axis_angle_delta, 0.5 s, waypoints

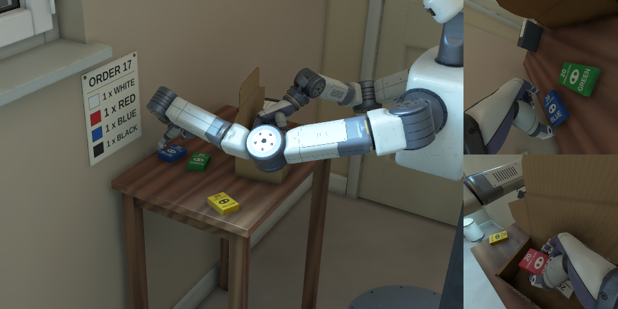R 477 155 77, -24 58 -78, 93 38 0, 31, tips 15 14 124, 15 75 125, 6 45 63, -10 43 56, -22 42 51. L 745 243 49, 45 -6 -89, 14 99 0, 55, tips 15 1 125, 15 -95 126, 6 -43 74, -10 -40 66, -21 -39 59. Base. Camera -253 1604 927, 44 -76 -48, -86 -51 2

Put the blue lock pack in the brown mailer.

right position: 0.1 0.1 -3.8; rotation: 0.18 0.07 -0.98 1.6; gripper: 1.6; thumb: 0.1 1.5 -0.2; index: 0.2 -1.4 -0.2; middle: 0.0 0.0 0.1; ring: 0.0 -0.1 0.0; little: 0.0 0.0 0.0
left position: 0.0 0.0 -3.2; rotation: 0.31 -0.69 0.66 0.6; gripper: 5.7; thumb: 0.0 0.2 0.0; index: 0.0 -0.1 0.0; middle: 0.0 0.0 -0.1; ring: 0.0 0.0 -0.1; little: 0.1 0.0 -0.1
base: 0.0 0.0 0.0
